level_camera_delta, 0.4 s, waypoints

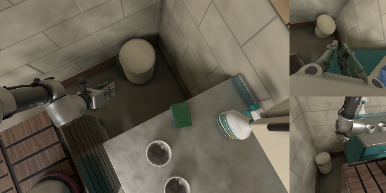R -153 810 160, 41 80 45, 91 -36 -19, 12. Camera 1664, -1 99 16, 100 1 0

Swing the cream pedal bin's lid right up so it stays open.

R483589552504512500488
